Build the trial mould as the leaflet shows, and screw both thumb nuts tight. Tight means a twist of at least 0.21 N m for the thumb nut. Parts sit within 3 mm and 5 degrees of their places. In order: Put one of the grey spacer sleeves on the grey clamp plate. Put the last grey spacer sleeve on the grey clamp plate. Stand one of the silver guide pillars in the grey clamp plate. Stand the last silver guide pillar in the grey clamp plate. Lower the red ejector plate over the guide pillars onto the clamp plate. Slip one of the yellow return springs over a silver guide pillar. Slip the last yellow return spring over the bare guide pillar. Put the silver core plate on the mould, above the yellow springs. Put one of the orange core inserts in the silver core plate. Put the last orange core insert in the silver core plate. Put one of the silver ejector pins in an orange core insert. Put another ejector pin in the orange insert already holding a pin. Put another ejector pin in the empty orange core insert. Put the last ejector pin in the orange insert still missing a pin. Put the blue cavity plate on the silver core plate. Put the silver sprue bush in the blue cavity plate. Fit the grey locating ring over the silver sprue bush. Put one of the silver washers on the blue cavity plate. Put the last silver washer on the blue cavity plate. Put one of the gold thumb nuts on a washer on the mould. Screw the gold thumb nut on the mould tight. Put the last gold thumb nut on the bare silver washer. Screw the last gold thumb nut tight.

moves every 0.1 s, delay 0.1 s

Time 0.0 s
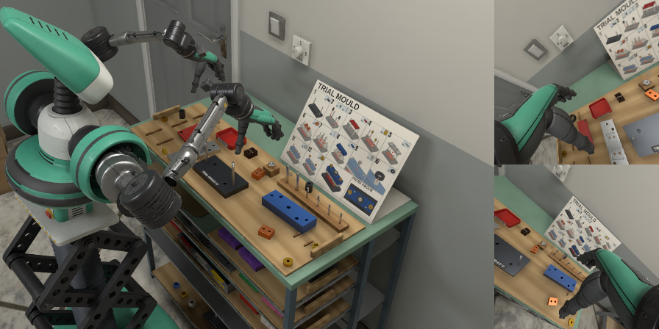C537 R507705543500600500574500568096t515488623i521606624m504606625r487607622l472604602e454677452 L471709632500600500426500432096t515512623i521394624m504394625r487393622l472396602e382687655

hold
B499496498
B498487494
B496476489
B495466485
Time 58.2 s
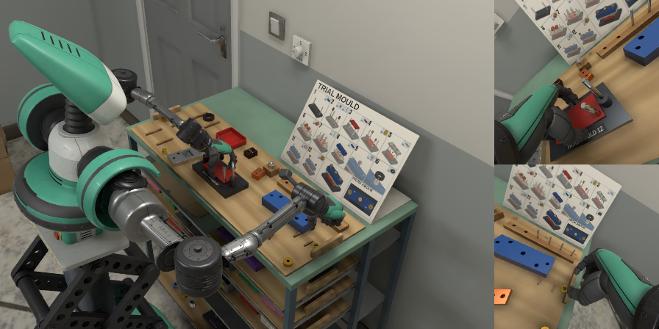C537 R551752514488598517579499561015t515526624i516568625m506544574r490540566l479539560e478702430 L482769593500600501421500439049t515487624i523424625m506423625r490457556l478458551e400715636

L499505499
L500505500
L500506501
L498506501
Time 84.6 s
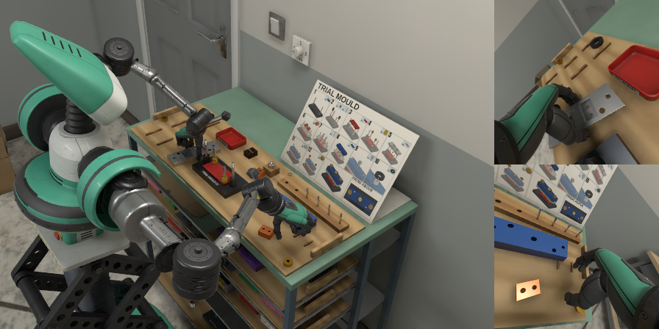C537 R533764516500600500595500530053t515513624i524581625m506581625r490540566l478539560e477703429 L456774627501600500550500413053t515488625i524421625m506421625r490460563l479461557e401689635

Lr500500497l500500498
Lr500500497l500500498
L500499500t501473495r500500497l500500498
L500493499
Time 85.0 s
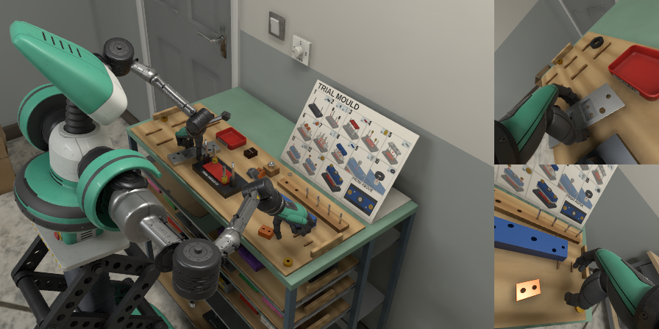C537 R532764516500600500595500530053t515513624i524581625m506581625r490540566l478539560e477703429 L456774627501600500550500413052t515488625i524421625m507421625r490460560l479460554e401689635

L501486499r500499497l500499498
L503474497500504499500
L504463494500508500500
L507453490500513500500e492475496
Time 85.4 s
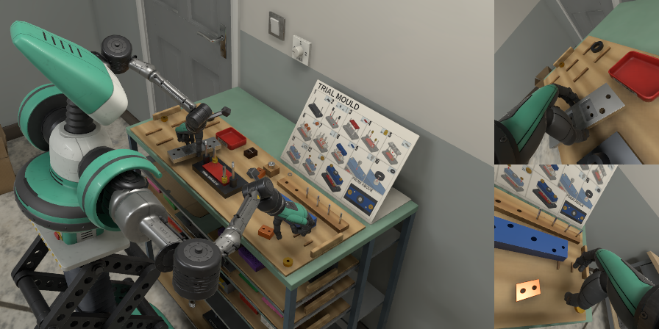C537 R533764516500600500595500530053t515513624i524581625m506581625r490540566l478539560e477703429 L457768626501600500547499412052t515489625i524421626m507421626r490459557l478460552e399686635

L509449487500516500500t502473495m499514496r499499499l500499499e492472494
L512448485500520500500e492473493
L513452483500522500500e493477493
L514467481500525500500r500498499
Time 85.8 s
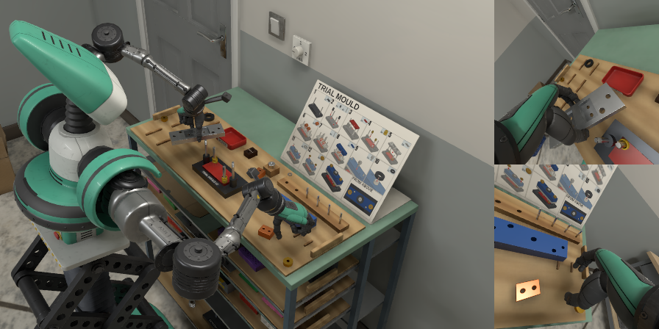C537 R533764516500600500595500530053t515513624i524581625m506581625r490540566l478539560e477703429 L461747621501600500524500403052t515489625i524421626m506421626r490458556l478459551e396676634

L516482480500527500500
L516494479500528500500
L516498479500528500500
L516499478500528500500e501498498
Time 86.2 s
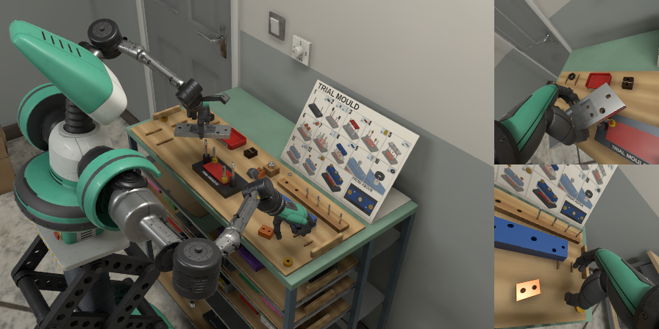C537 R533764516500600500595500530053t515513624i524581625m506581625r490540566l478539560e477703429 L468741612501600500486500401052t515489625i524422626m506421625r490457556l478458551e395672632

L516499478500528500500e500498499
L516499478500528499500
L516499479500528499500
L515499480499527500500
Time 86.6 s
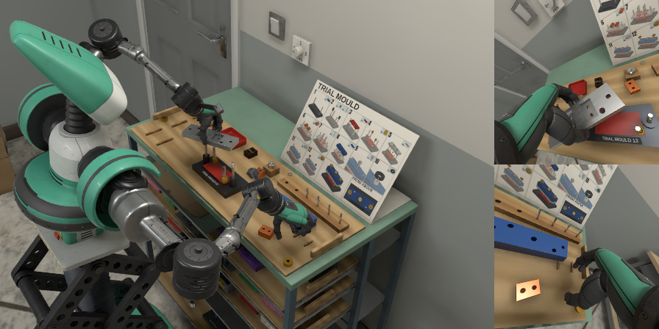C537 R533764516500600500595500530053t515513624i524581625m506581625r490540566l478539560e477703429 L474741605500600500453500412052t515489625i524422626m506421625r490457556l478458551e395672632

L514499482499524500500e500502501
L511501486499519499500e499501501
L508502489500514499500
L505503493500509500500
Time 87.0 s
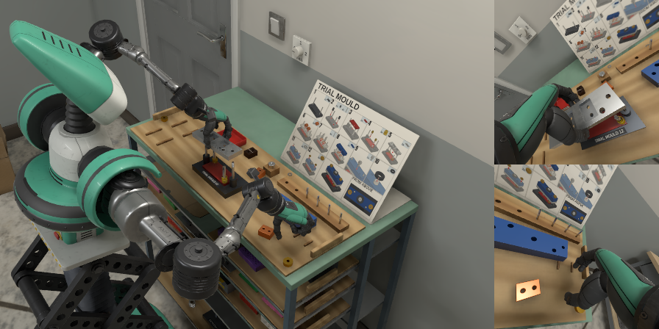C537 R533764516500600500595500530053t515513624i524581625m506581625r490540566l478539560e477703429 L480742597500600500425500434052t515489625i524422626m506421625r490457556l478458551e395673632

L503503496500505500500
hold
hold
hold
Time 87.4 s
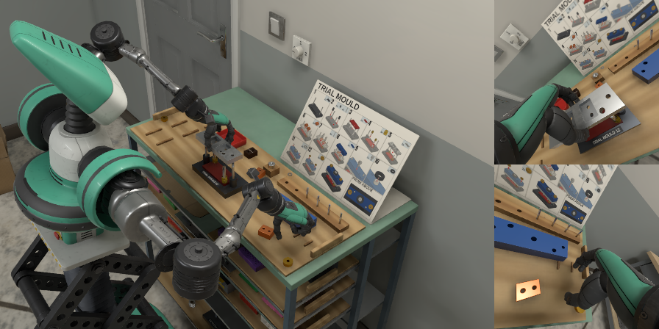C537 R533764516500600500595500530053t515513624i524581625m506581625r490540566l478539560e477703429 L481743595500600500420500439052t515489625i524422626m506421625r490457556l478458551e396674632

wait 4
L500500499
L500502498
L500503497
L500503498
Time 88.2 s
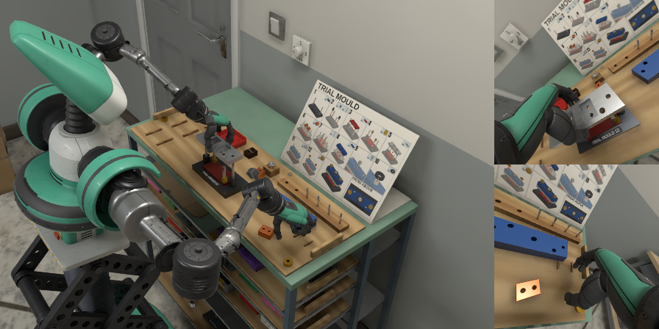C537 R533764516500600500595500530053t515513624i524581625m506581625r490540566l478539560e477703429 L481744595500600500421500439052t515489625i524422626m506421625r490457556l478458551e396674632

L500503500
L500503501
L501502501
hold
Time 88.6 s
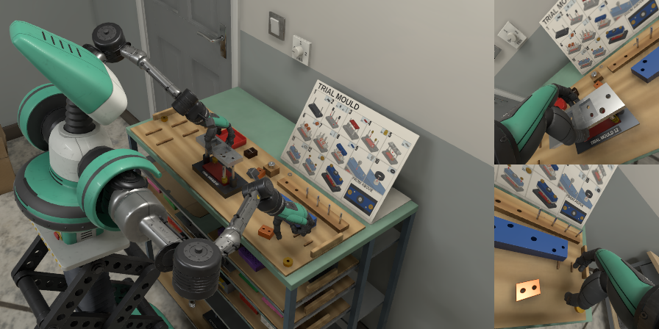C537 R533764516500600500595500530053t515513624i524581625m506581625r490540566l478539560e477703429 L481746595500600500421500439052t515489625i524422626m506421625r490457556l478458551e397675632

L499500499
L498500499
L499500500
L500501500
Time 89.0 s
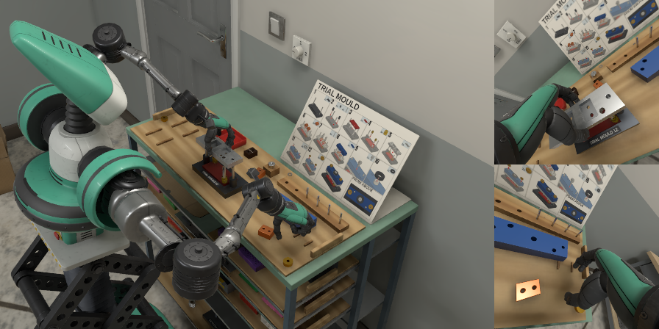C537 R533764516500600500595500530053t515513624i524581625m506581625r490540566l478539560e477703429 L481746595500600500421500439052t515489625i524422626m506421625r490457556l478458551e397675632

L500503500
L500504500
L500504500
L500505500
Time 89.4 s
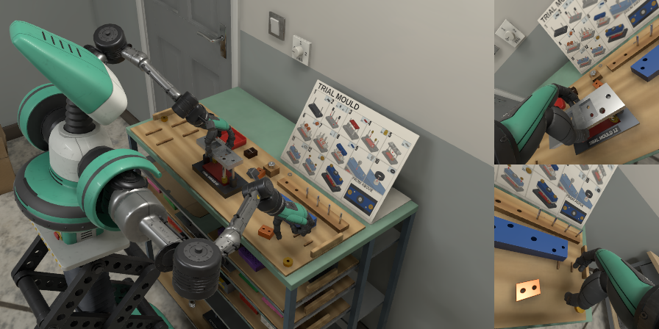C537 R533764516500600500595500530053t515513624i524581625m506581625r490540566l478539560e477703429 L481748595500600500421500439052t515489625i524422626m506421625r490457556l478458551e398676632

L499505499
L500502499
L500500499
L500499500
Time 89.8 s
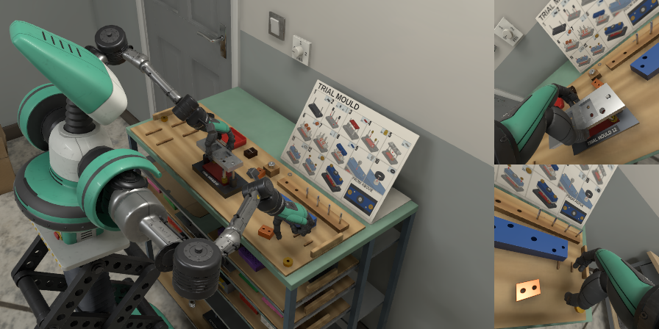C537 R533764516500600500595500530053t515513624i524581625m506581625r490540566l478539560e477703429 L481750595500600500421500439052t515489625i524422626m506421625r490457556l478458551e399677632

L499499501
L499499500
L499500499
L500500499
hold
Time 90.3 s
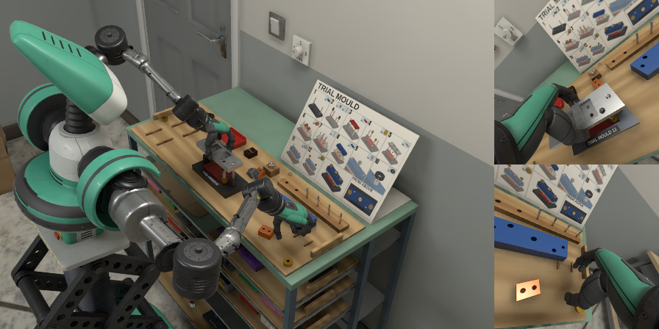C537 R533764516500600500595500530053t515513624i524581625m506581625r490540566l478539560e477703429 L481751595500600500421500439052t515489625i524422626m506421625r490457556l478458551e398677633

L500499500
L499500500
L499502500
L499503500
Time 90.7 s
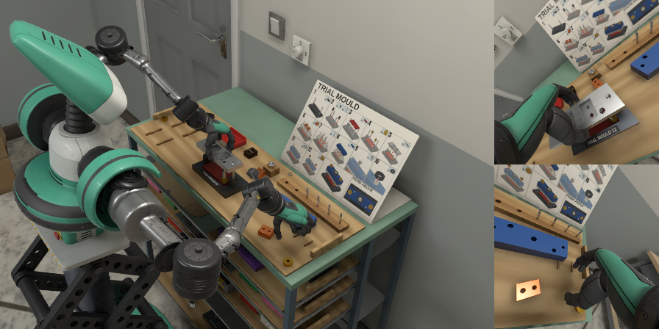C537 R533764516500600500595500530053t515513624i524581625m506581625r490540566l478539560e477703429 L481751595500600500421500439052t515489625i524422626m506421625r490457556l478458551e399678633

L500504500
L500504499e502498498
L500504499
L499504499
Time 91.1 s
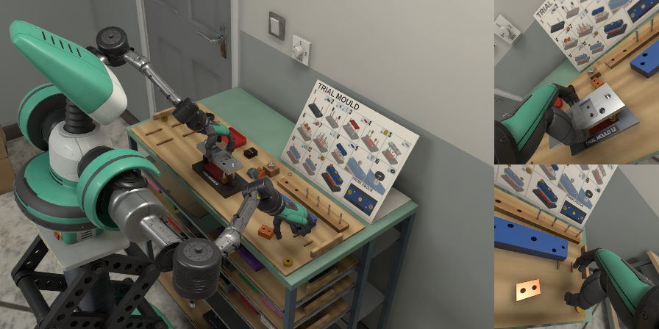C537 R533764516500600500595500530053t515513624i524581625m506581625r490540566l478539560e477703429 L481753595500600500421500439052t515489625i524422626m506421625r490457556l478458551e399678632

L499505500
L500505500
L500505500
L500504500
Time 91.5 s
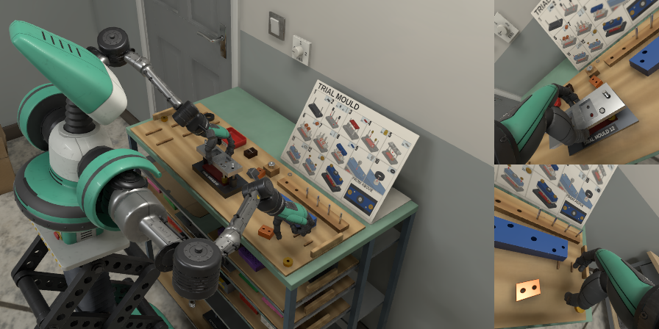C537 R533764516500600500595500530053t515513624i524581625m506581625r490540566l478539560e477703429 L481756595500600500421500439052t515489625i524422626m506421625r490457556l478458551e400679632

L500504500
L500504500
L499505500
L499505500
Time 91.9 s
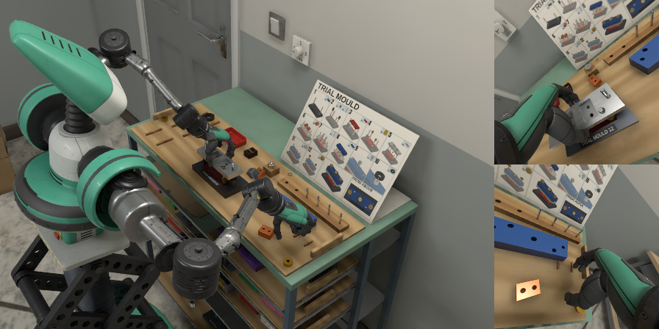C537 R533764516500600500595500530053t515513624i524581625m506581625r490540566l478539560e477703429 L481758595500600500421500439052t515489625i524422626m506421625r490457556l478458551e401680632

L500505500
L500504499
L500504499
L499503500
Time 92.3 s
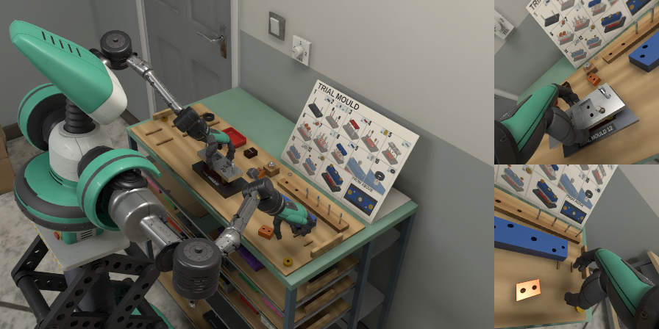C537 R533764516500600500595500530053t515513624i524581625m506581625r490540566l478539560e477703429 L481761595500600500421500439052t515489625i524422626m506421625r490457556l478458551e401682632

hold
Lt500472495i499513498m500514496
hold
hold
R496500503500506500500 L500501500t500486498i499507499m500507498
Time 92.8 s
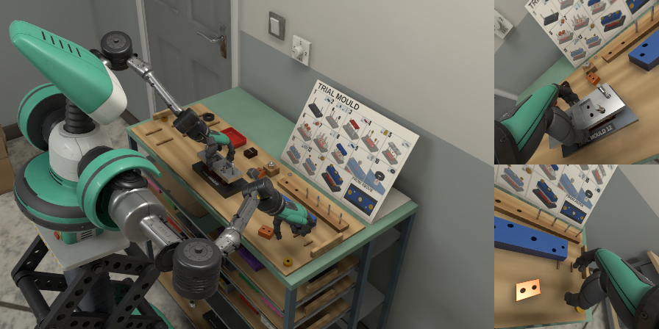C537 R533764516500600500595500530053t515513624i524581625m506581625r490540566l478539560e477703429 L481762595500600500421500439052t515489625i524422625m507422625r490457556l478458551e402682633

R491501507500513500500 Lt501500500i499500500m499500500
R485503512500521500500 Lt500501500i500499500m500499500
R481504515499527500500 Lt500501500i500498500m500498500
R479505516499531500500 L500500500t500501500i500498500m500498500
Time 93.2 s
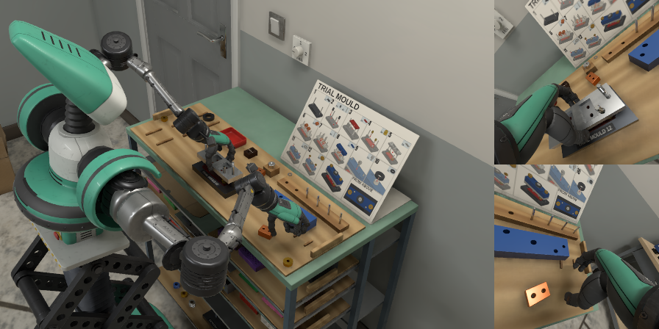C537 R528765519500600501600500509053t515513624i524581625m506581625r490540566l478539560e481704432 L481762595500600500421501439056t515491624i524420625m506420625r490457556l478458551e402682633

R479504517499532500500 L500498500t500502500i500497500m500497500
R479504517500532500500 L500495500t500504500i500494500m500494500r500502504l500501503
R480504516500530500500 L500491500t500503500m500495500
R484504512499523500500e517511534 L499485500t500501500i500497500r500502507l501502506
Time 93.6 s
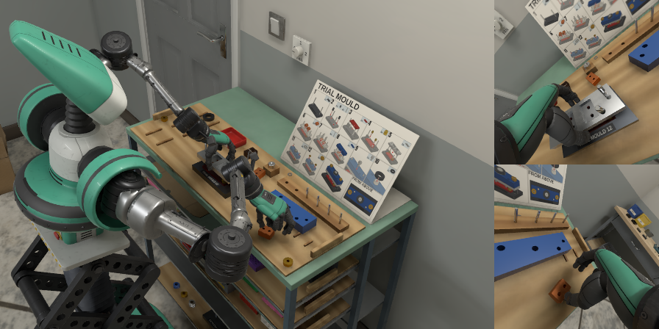C537 R520766526500600501594500466053t515513624i524581625m506581625r490540566l478539560e492711446 L481761595500600500421500439063t515494624i524416626m507415625r490458557l478459552e401682633

R489502508499516500500e511505524 L499482500t500499500r500500504
L500486500t500498500r500500504l500500503
R498500501500503501500 L500494499r500500502l500500502
Lr500500502
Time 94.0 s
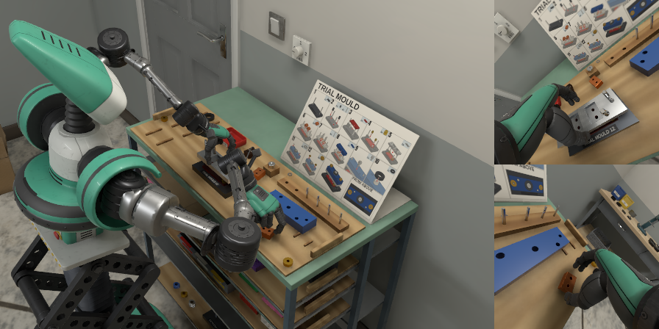C537 R516767529501600500586499448053t515513624i524581625m506581625r490540566l478539560e497714456 L481755595500600500421500439065t515493624i524414626m506414625r490459563l478460557e400679633

Lr500500502
Ll501500501
Lr500501501
Lr500501501
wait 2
R500505500t500505500i500495500m500495500
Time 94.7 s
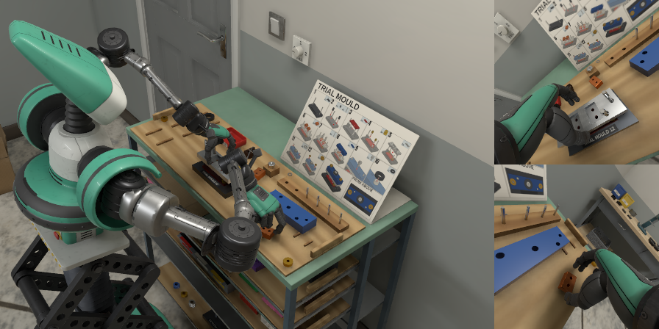C537 R516767529500600500585500448053t515513624i524581625m506581625r490540566l478539560e497714457 L481755595500600500421500439064t515493624i524414626m506414625r490460566l479461559e400679633

R500510500499499500500
R500513500i500495500m500495500
R500511500t500504500i500495500m500495500
R500506500t500504500i500495500m500495500
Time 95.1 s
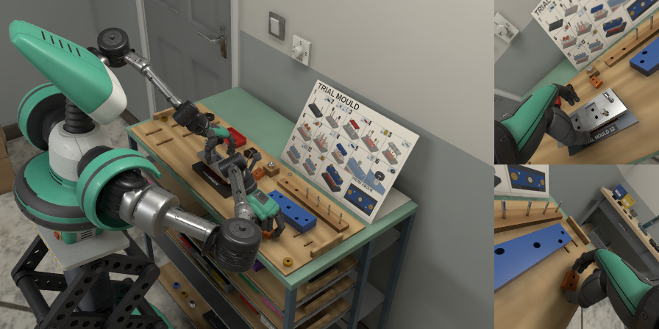C537 R516771529500600499586500449043t515518624i524576625m506576625r490540566l478539560e497715457 L481755595500600500421500439064t515493624i524414626m506414625r490460566l479461559e400679633

Rt500504500i500495500m500495500
Rt500499500i500495500m500495500
Rt500501500i500499500m500499500
Rt500506499i500498499m500498499r500500499l500500499
Rt501513498i500497499m500498499r500500497l501500497
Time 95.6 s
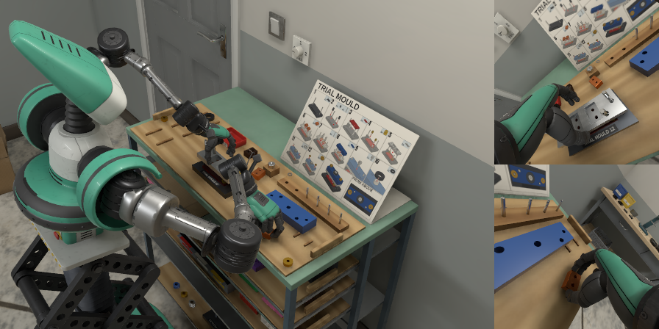C537 R516772529500600499586500449038t515518625i524571626m506571625r490540566l478539560e497715457 L481755595500600500421500439064t515493624i524414626m506414625r490460566l479461559e400679633

Rt501514498i499496499m500496499
Ri499494499m500495499r500500497l501501497
Rm500494498r500500497l501501497
hold
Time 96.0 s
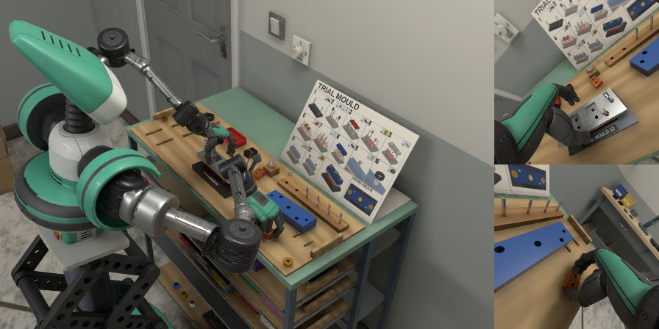C537 R516772529500600499586500449036t515521624i523572625m506572625r490540562l479540557e497716457 L481755595500600500421500439064t515493624i524414626m506414625r490460566l479461559e400679633

Rr500500497l500500498
Rr500500497l500500498 Lt500502500i499497500m499505499
Lt500508501i497490501m499522490
Rr500501498l500501498 Lt500515500i494485500m499536472
Lt500516498i494486498m500535460
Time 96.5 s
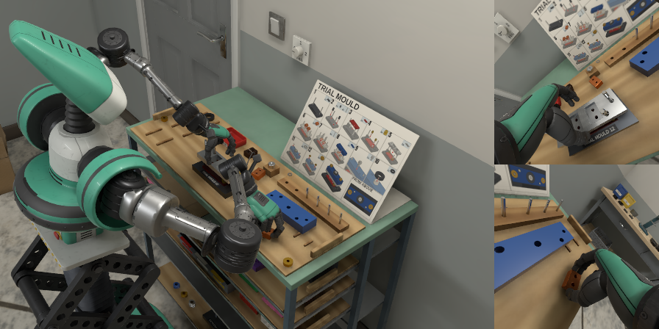C537 R516772529500600499586500449036t515521625i523571625m506571625r490540559l479540553e497715457 L481755595500600500421500439065t515495625i523410626m506421623r490460566l479461559e400679633

Lt500511498i495491498m502521461
Rr500501499l500501499 Li497496498
Lm500501491
Lm500500497
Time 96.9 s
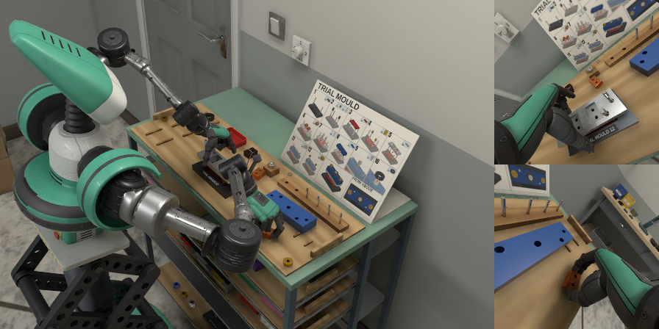C537 R516772529500600499586500449036t515521625i523571625m506571625r490541557l479541552e497715457 L481755595500600500421500439070t515512623i516396624m506457578r490460566l479461559e400679633

Rr499501499 L500499501t500499500i500505501
R499493501 L501495506500505500500t500494501i500513502
R498485503500498500500 L503488514500512500500t500488501i500518501m500500499e482495508
R492476514501492500500 L504480524500521500500t500485501i500515501
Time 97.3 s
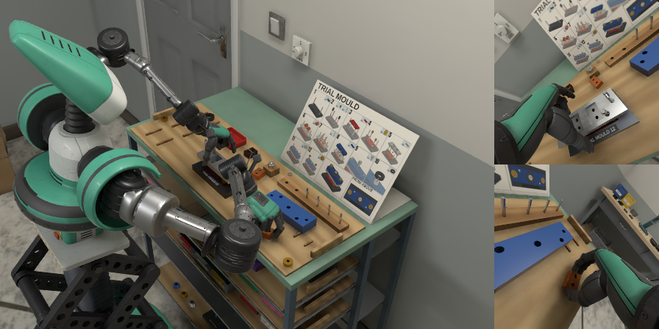C537 R516772529500600499586500449036t515521625i523571625m506571625r490542556l478542551e497715457 L481754595500600500419500441067t515510624i515400625m506456575r490460566l479461559e399679633

R485471526500485500500 L505474533500528500500t500487500i500512500
R479469537500480500500 L506477538499532500500t500488500i500513500
R476471542500477500500e510493527 L507487539499533500500t500487500
R476473543500475500500 L507507538499532500500t500488500i500505500
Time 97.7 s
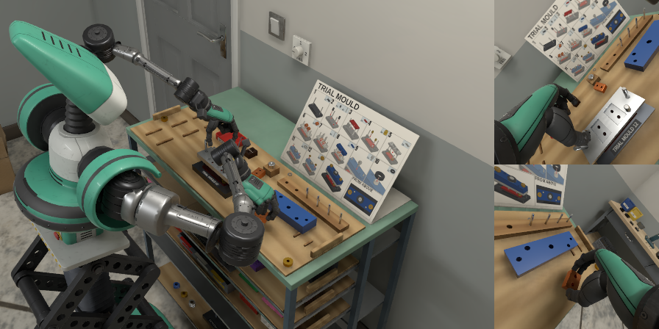C537 R511761538500600500594500465036t515521625i523571625m506571625r490542556l478542551e499714462 L484746607500600500404500473041t515493624i515419625m506456574r490460566l479461559e386679639

R477473542500475500500 L507526535499530499500t500498500i500502500
R476472542501475500500e507484529 L506539532499528499500t500493499i500510499m500500498r500500498l500500499
R476472543501475500500e506479529 L506541530500527499500t500499500i500501500m500500501r500499500l500500501
R476472543501476500500e504482530 L504533525500522499500t500496500i500504500m500500501r500499500
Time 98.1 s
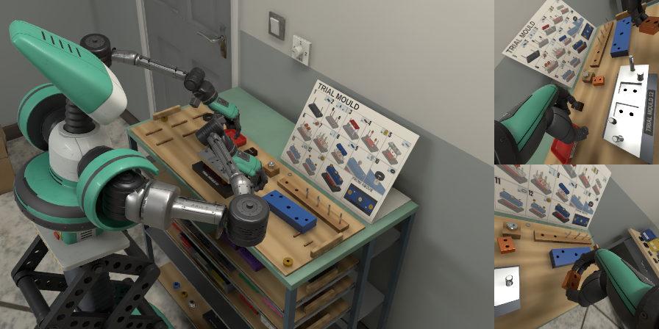C537 R502750555500600500600500499036t515521625i523571625m506571625r490542556l478542551e503710474 L486754622500600499401500515028t515484624i515426625m506456574r490460566l479461559e382691643

R476474543500476501500e502488531 L502524517500516499500t500499500i500496500m500500501r500500501
R475479544500474500500e500492532 L501512508t500499500
R474488545501473500500e499495530 L501505502501503500500
R476506542501475500500e498503526 L500500500
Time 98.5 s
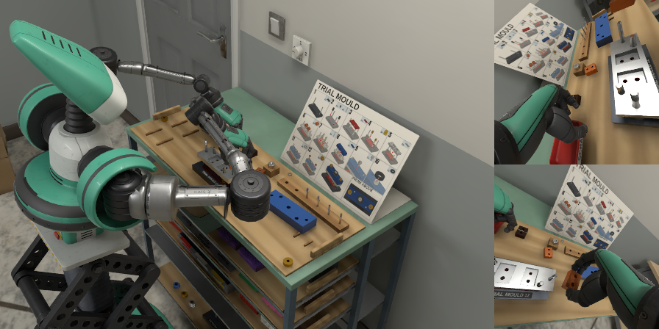C537 R492740573500600499594500534036t515521625i523571625m506571625r490542556l478542551e504704488 L488764630500600499407501537024t515481624i516427625m506457574r490459566l479461560e384700644

R480522536501479500500e497510522
R487530524501486500500e498514512
R493530512501493500500e499514504
R499522503e500510498
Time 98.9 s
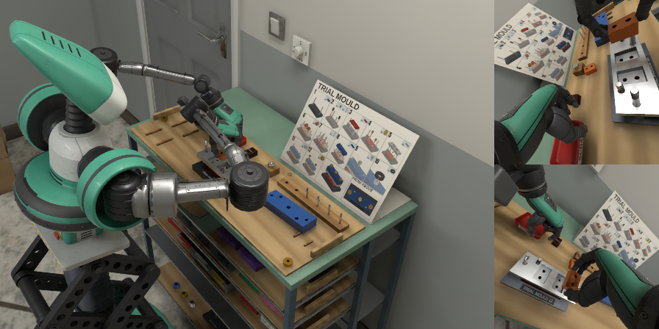C537 R483747588501600499580500560036t515521625i523571625m506571625r490542556l478542551e503706497 L488765630500600500407500538025t515481624i515426625m506456574r490460566l479461560e385700644

R500513499
R500505499
hold
hold
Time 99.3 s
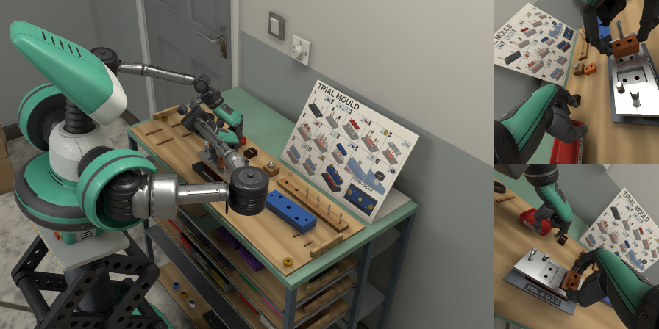C537 R483753589501600500579499562036t515521625i523571625m506571625r490542556l478542551e503709497 L488764630500600500407500538025t515481624i515426625m506456574r490460566l479461560e385700644

hold
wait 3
R500500500
R500502500499500497500
R501504500499500495500
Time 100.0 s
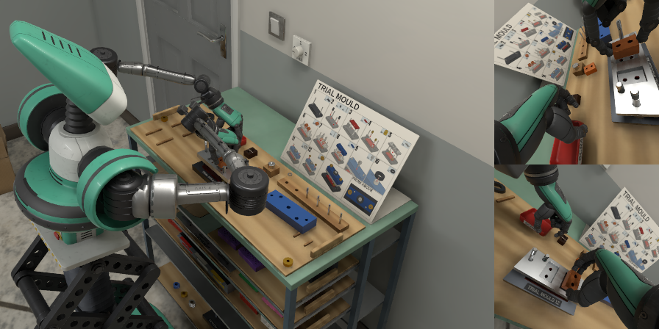C537 R483753589501600500579499561036t515521625i523571625m506571625r490542556l478542551e503709497 L488764630500600500407500538025t515481624i515426625m506456574r490460566l479461560e385700644

R500504500499499495500
R500504499
R499503499
R499501500
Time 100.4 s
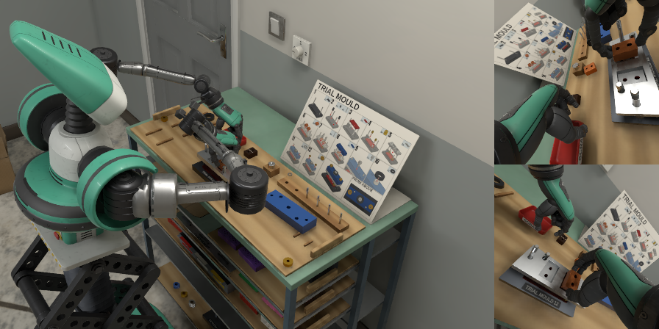C537 R484755589506600499578496562036t515521625i523571625m506571625r490542556l478542551e503710498 L488765630500600500407500538025t515481624i515426625m506456574r490460566l479461560e385700644

R497500500
R497500500
R498500500500500501500
R500500500500500504500
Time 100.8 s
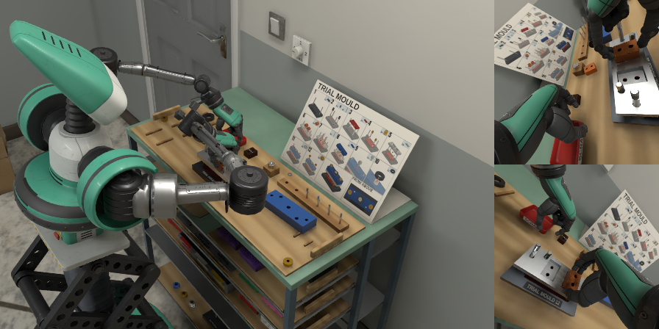C537 R483756589506600499578496562036t515521625i523571625m506571625r490542556l478542551e503710499 L488764630500600500407500538025t515481624i515426625m506456574r490460566l479461560e385700644

R502501499501500506500
R503503499502500506500
R503503499502500505500
R502503499
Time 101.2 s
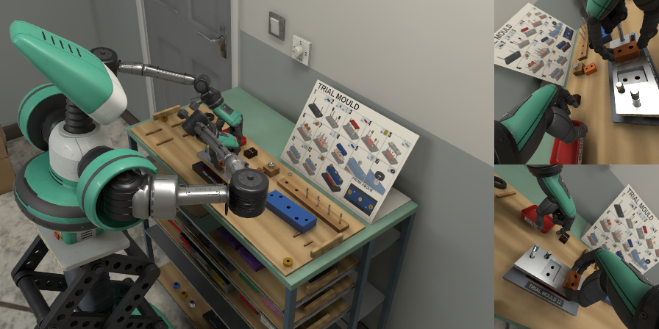C537 R483757589501600500578500562036t515521625i523571625m506571625r490542556l478542551e503711496 L488765630500600500407500538025t515481624i515426625m506456574r490460566l479461560e385700644

R500502500
hold
hold
hold
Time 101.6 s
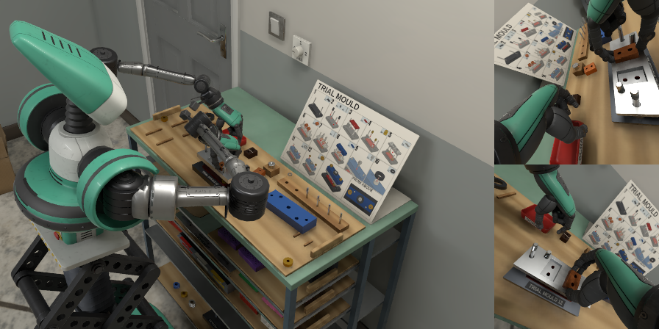C537 R484758589497600501578501562036t516521625i523571625m506571625r490542556l478542551e503712495 L488764630500600500407500538025t515481624i515426625m506456574r490460566l479461560e385700644

R500500499500502500500t500506499i500497500m500497500
Rt500499500i500499500m500499500
Ri500501500m500501500
R500500500499499500500t500499500i500502500m500502500
